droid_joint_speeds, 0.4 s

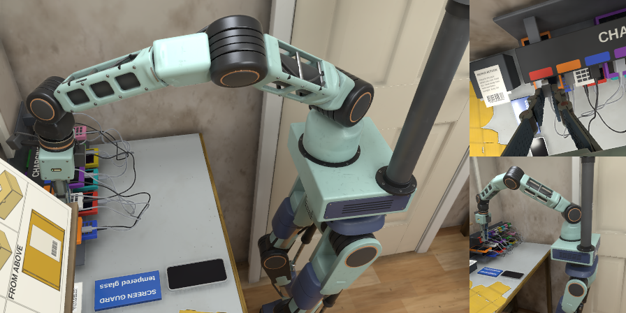R joints -32 52 -47 79 43 58 -23, 654 54 190, 14 1 -99, 4 -100 0, 16. Torso joints 434. Base. Camera 416 746 929, -15 -73 -67, -98 17 3

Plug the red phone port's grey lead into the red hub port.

[0.02, 0.04, 0.00, -0.08, -0.01, 0.05, 0.03, 1.00, 0.000, 0.000, 0.000, 0.000]
